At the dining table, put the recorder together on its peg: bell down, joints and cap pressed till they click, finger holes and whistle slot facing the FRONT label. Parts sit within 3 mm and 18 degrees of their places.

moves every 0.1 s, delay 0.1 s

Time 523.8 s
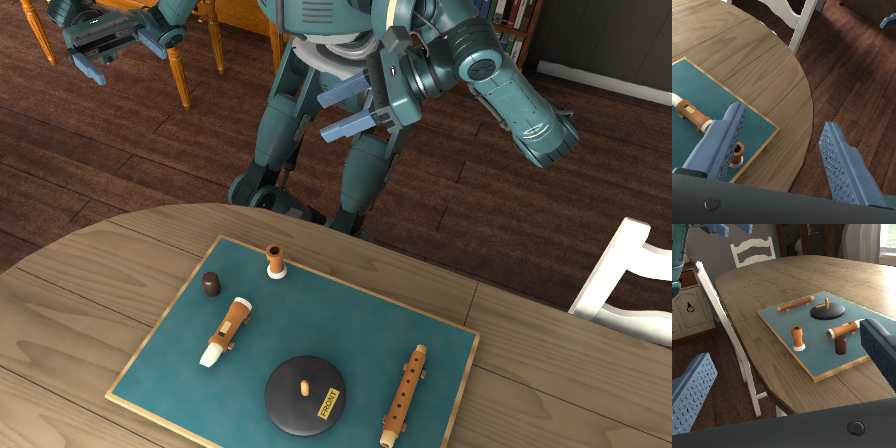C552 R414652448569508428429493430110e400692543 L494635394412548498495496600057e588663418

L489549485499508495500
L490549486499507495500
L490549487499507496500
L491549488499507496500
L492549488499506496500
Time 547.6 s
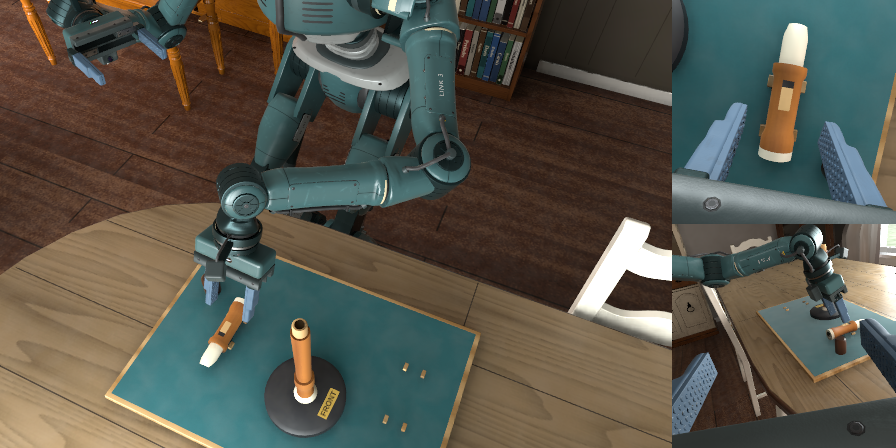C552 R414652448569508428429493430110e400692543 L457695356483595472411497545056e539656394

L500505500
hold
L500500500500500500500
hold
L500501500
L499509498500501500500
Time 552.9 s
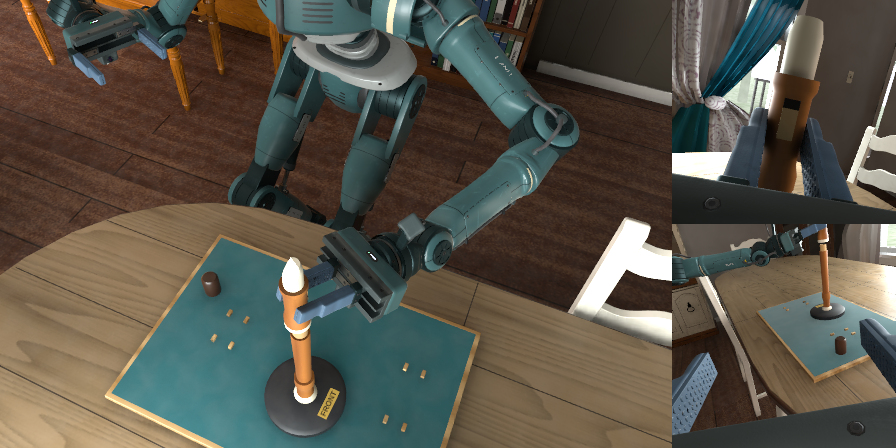C552 R414652448569508428429493430110e400692543 L485637325421473444442500582025e582653408

hold
L501502500500500501500
L502504500
L501506500
L500506500
L500508500
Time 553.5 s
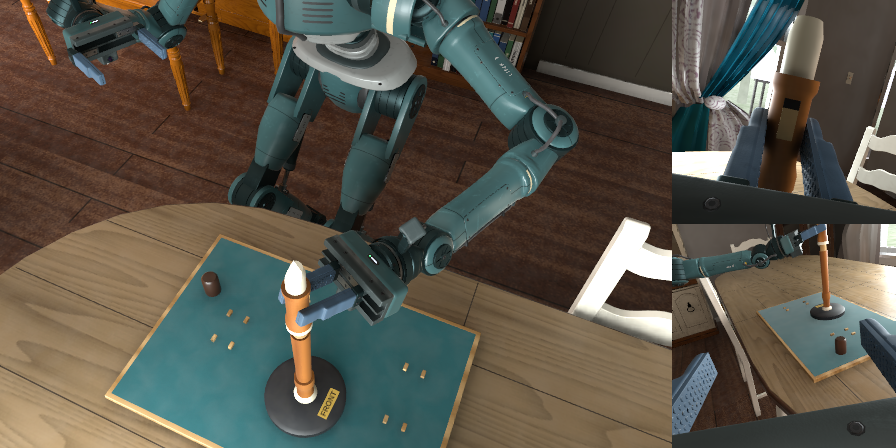C552 R414652448569508428429493430110e400692543 L485639325422472444442499582025e582654408

L500509500
L500510500
L500514500
L500519500501500498500
L499523499503500496500
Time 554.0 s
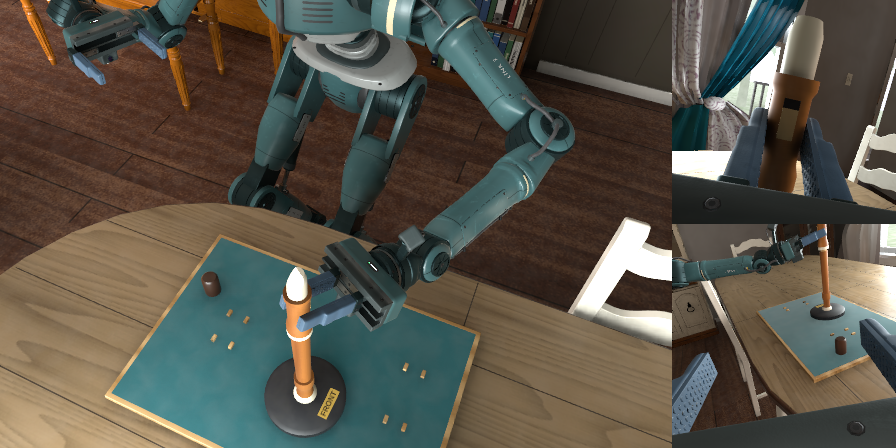C552 R414652449569508428429493430110e400692543 L486643325422471445442500582025e582656409

L499523499
hold
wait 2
L500508498502500498500
L500497497501500500500
L500495498
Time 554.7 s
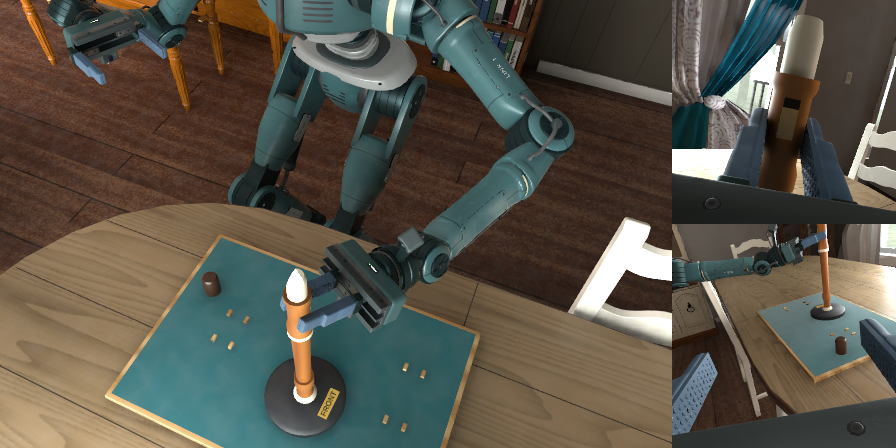C552 R414652449569507428429493430110e400692543 L486644325422471445442500582025e582656409

hold
hold
hold
hold
L500502500
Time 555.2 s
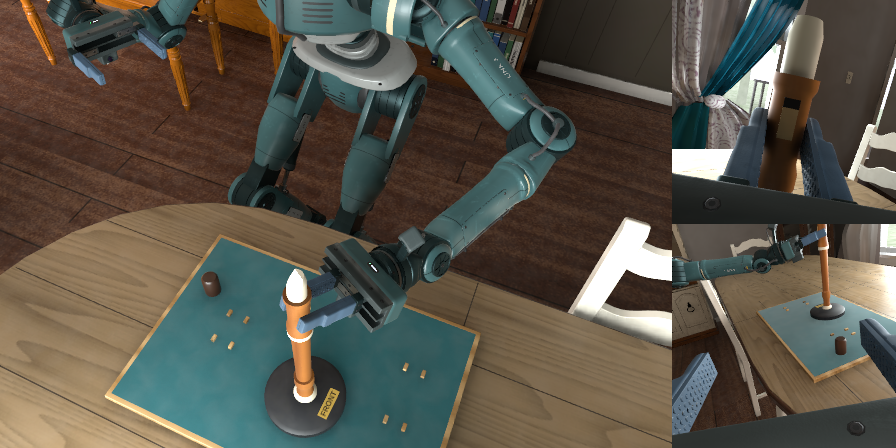C552 R414652448569508428429493430110e400692543 L486643324422472445442499582025e582655409

L499505500500500500525
L499505500
hold
hold
hold
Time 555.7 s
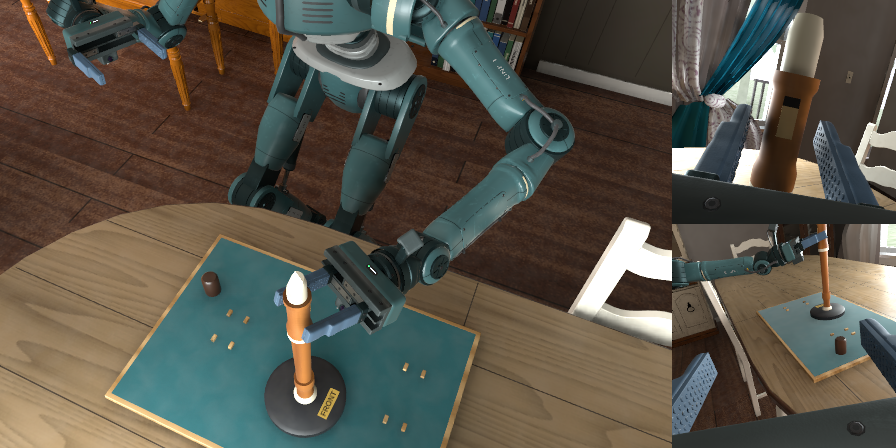C552 R414652448569508428429493430110e400692543 L485644324422472445442499582050e582656409

hold
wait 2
L509503506500500500506
L516506513500500499500e516499513
L516508516502501496500
L511511516504502493500
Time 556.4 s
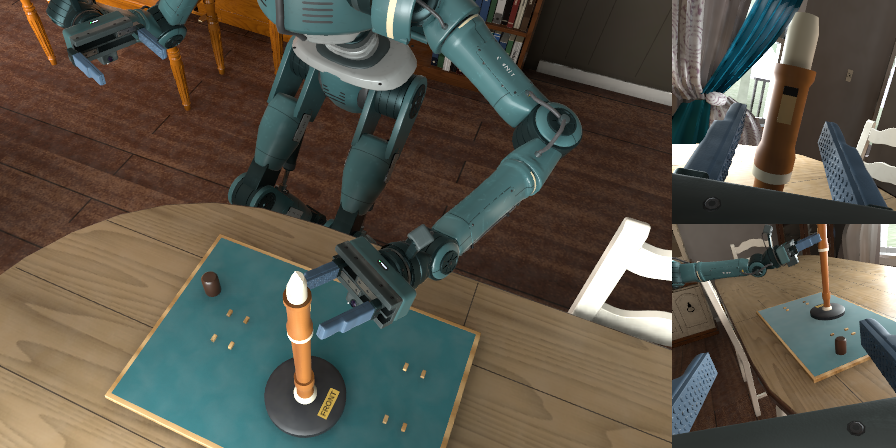C552 R414652448569508428429493430110e400692543 L490646328421473444442499582056e585655411

L500517518505504490500
L488524523507505487500
L479530527508505486500
L474534531507505487500
L472535532506504488500
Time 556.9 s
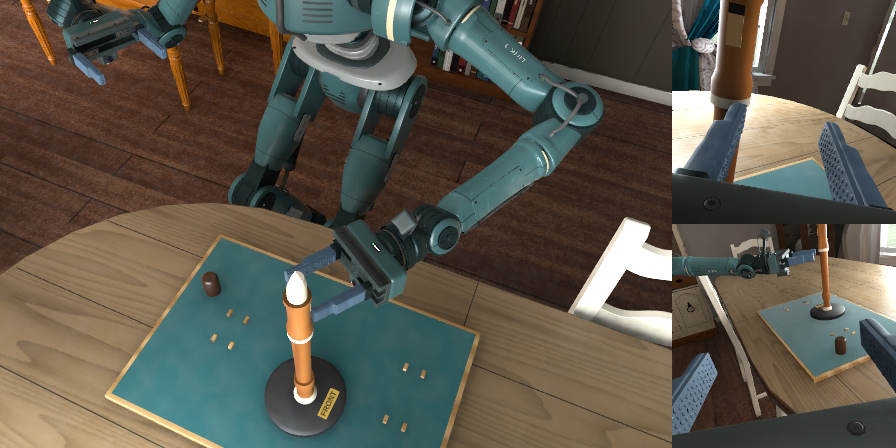C552 R414652448569508428429493430110e400692543 L485658340414497449449502586056e592648414

L472536532506504488500
L471535532506504489500
L471534531506504489500
L471534530506504489500e484523498
L471534530506504489500e481521497
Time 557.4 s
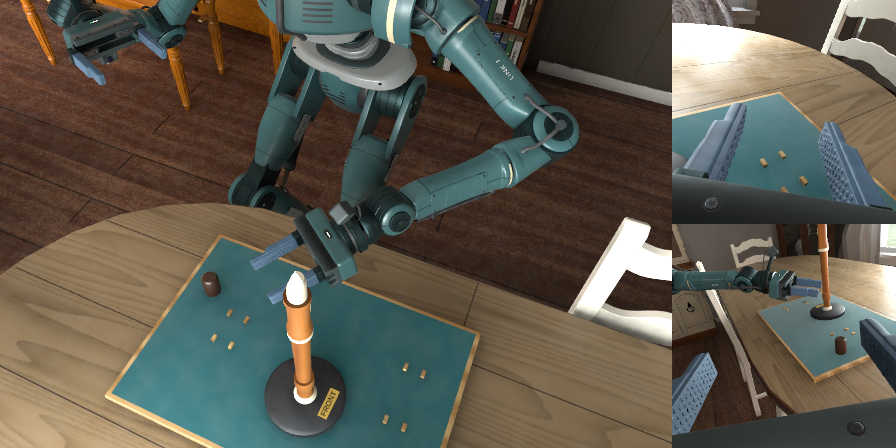C552 R414652448569508428429493430110e400692543 L470677358412521457456503590056e587660415

L471535530507504488500e478522496
L472535529507504487500e475520494
L474531525507504486500e474513491
L478526521508504486500e474507489
L485518511507504488500e479503489
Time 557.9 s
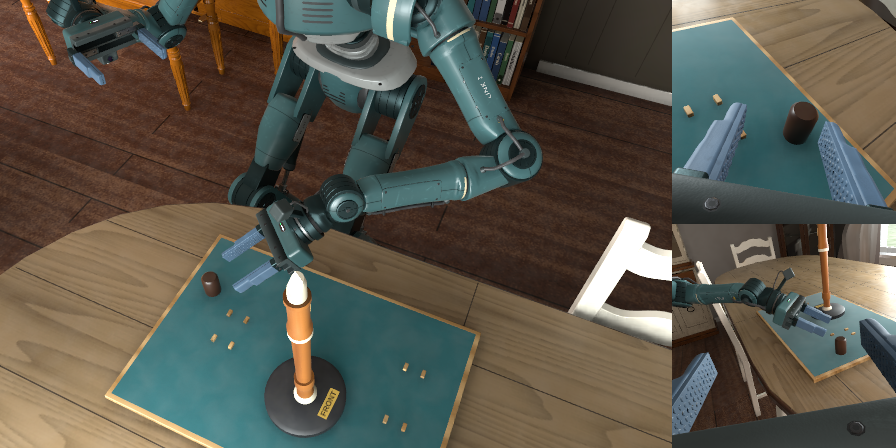C552 R414652448569508428429493430110e400692543 L455695373418547467464501593056e574671413

L491512504505503492500e485500491
L496505501502501496500
hold
hold
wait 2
L494503497500501500500
